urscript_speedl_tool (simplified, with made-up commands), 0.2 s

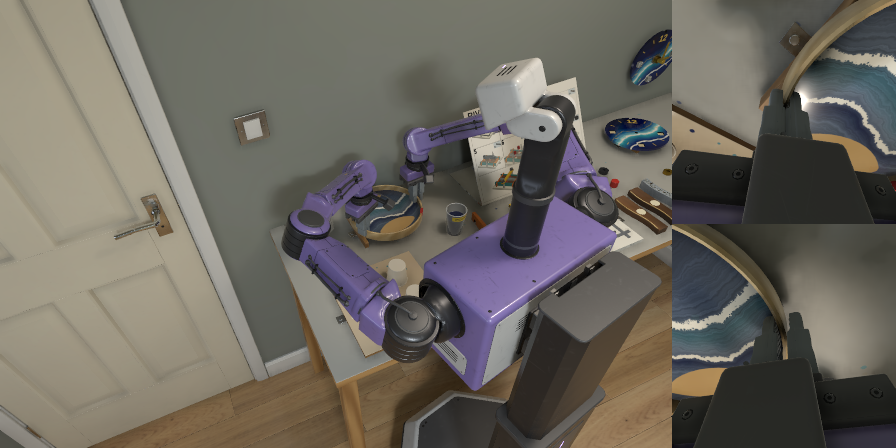R 162 974 1132, 0 100 0, 90 0 43, 12. L -11 975 997, 0 100 0, 64 0 77, 4. Base. Camera 1842, -7 69 73, 100 10 0

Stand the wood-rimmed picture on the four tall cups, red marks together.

right: speedl(in_tool([0.000, 0.000, 0.000, 0.00, 0.00, 0.00]), a=5)
right: rq_move(255)
left: speedl(in_tool([0.000, 0.000, 0.000, 0.00, 0.00, 0.00]), a=5)
left: rq_move(254)
set_base([0.000, 0.000, 0.00])
